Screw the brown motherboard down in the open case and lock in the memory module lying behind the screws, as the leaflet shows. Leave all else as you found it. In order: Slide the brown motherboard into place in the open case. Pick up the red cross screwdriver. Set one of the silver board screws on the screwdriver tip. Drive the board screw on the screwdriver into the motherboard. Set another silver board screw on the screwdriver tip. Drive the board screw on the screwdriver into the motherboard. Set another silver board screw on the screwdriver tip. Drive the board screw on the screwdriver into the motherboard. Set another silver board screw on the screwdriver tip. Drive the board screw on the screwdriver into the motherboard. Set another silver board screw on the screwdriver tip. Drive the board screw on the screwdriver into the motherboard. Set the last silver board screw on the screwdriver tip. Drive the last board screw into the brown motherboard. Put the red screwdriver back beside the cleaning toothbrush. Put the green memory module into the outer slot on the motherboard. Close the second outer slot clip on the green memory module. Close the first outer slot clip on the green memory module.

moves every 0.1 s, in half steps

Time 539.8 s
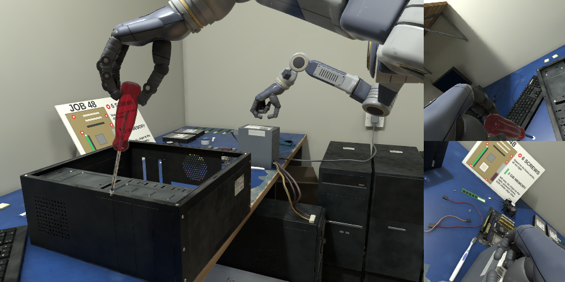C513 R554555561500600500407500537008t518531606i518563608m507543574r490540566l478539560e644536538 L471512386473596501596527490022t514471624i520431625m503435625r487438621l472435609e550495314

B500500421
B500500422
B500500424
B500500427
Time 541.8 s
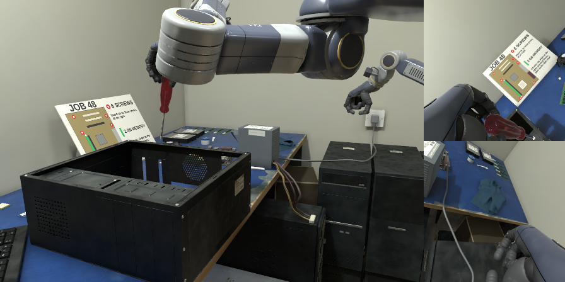C513 R642555575500600500445500584008t518531606i518563608m507543574r490540566l478539560e706536502 L473512479478596516572527437022t514471624i520431625m503435625r487438621l472435609e496495379

hold
hold
hold
hold
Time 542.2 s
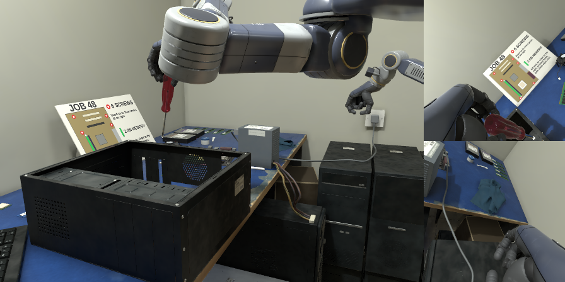C513 R642555575500600500445500584008t518531606i518563608m507543574r490540566l478539560e706536502 L473512479478596516572527437022t514471624i520431625m503435625r487438621l472435609e496495379

hold
hold
hold
L487508486499490493500
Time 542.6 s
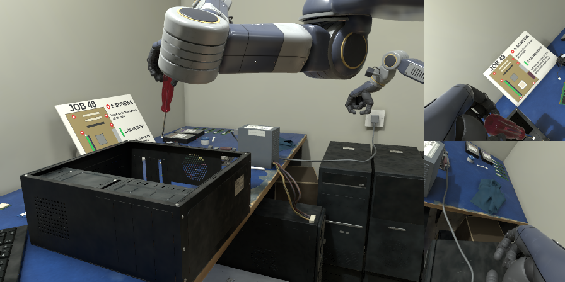C513 R642555574500600500445500584008t518531606i518563608m507543574r490540566l478539560e706536502 L473512479479596516573527437022t515471624i520431625m503435625r487438621l472435609e496495379

L465524480498478483500
L449548494495468470500
L443566511494458459500e470500557
L459564515496444464500e469492563
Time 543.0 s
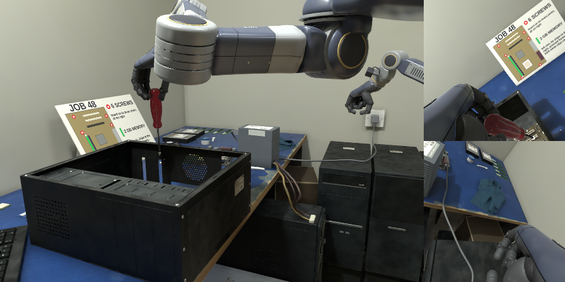C513 R642555574500600500445500584008t518531606i518563608m507543574r490540566l478539560e706536502 L463525478500600510592504461022t515471624i520431625m503435625r487438621l472435609e493496385

L481552510496432478500e472488567
L498542508496426487500e474492572
L504536505496424491500e477494578
L505536503496424491500e482500578
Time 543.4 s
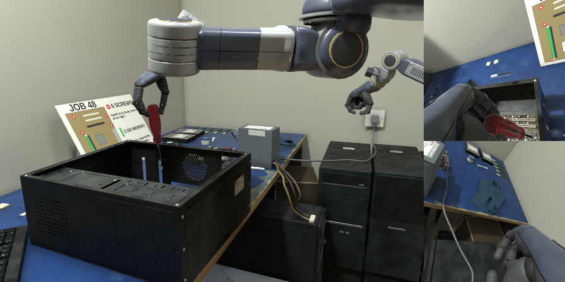C513 R642555574500600500445500584008t518531606i518563608m507543574r490540566l478539560e706536501 L462535480506599509598492516022t515471624i520431625m503435625r487438621l472435609e487494400

L504538505496424491500e488476575
L503534506494424490500e494450576
L503526504494424490500t504464484i500527490m501510496e502440571
L504518502496424491500e504458570
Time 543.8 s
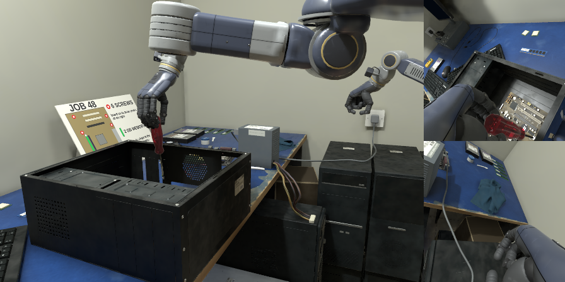C513 R642555575500600500445500584008t518531606i518563608m507543574r490540566l478539560e706536502 L462542481509599509572488568022t514470624i520431625m503435625r487438621l472435609e486486416

L502510501496424491500e505482564
L500508500496426491500e505496559
L500510500496426491500e507496556
L500510500497424489500e509494552
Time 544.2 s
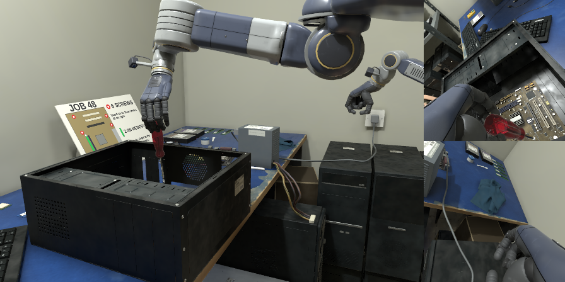C513 R642555575500600500445500584008t518531606i518563608m507543574r490540566l478539560e706536501 L462545482510599511521487597022t514470624i520431625m503435625r487438621l472435609e487483429

L500510500497424489500e511494548
L503510499496426491500e512492547
L503508499496432491500e514490543
L500502500498458495500e509494530
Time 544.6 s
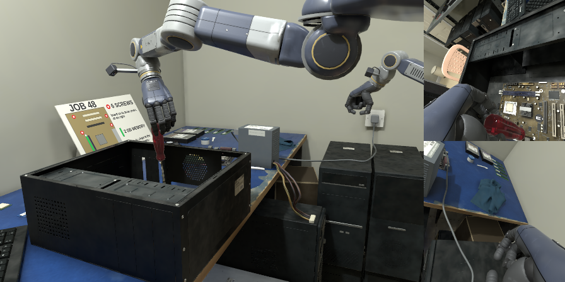C513 R642555575500600500445500584008t518531606i518563608m507543574r490540566l478539560e706536501 L462547482510599513468491594022t514470624i520431625m503435625r487438621l472435609e489481438

L501498498500486500500
hold
L502500496
L503502499
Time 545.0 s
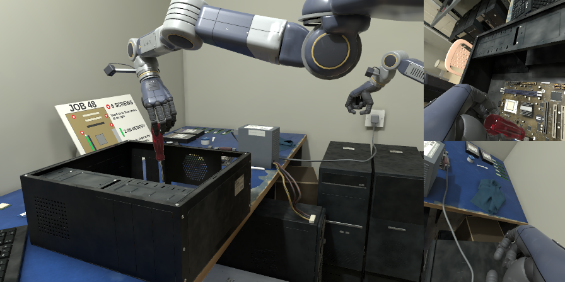C513 R642555574500600500445500584008t518531606i518563608m507543574r490540566l478539560e706536501 L462547482509599513466491593022t513470624i520431625m503435625r487438621l472435609e490481439

L504518505501500498500
L506532510
L506532510t506464484
L504526509
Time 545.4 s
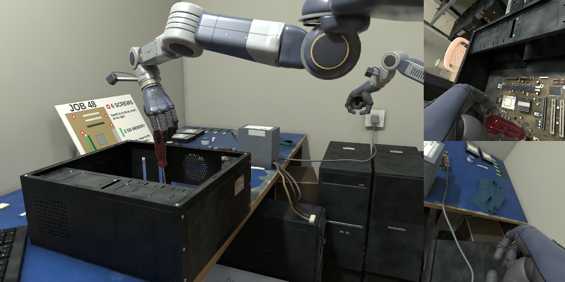C513 R642555575500600500445500584008t518531606i518563608m507543574r490540566l478539560e706536501 L463553485510599514466491593022t514470624i520431625m503435625r487438621l472435609e490484441

L504514505
hold
hold
hold
hold
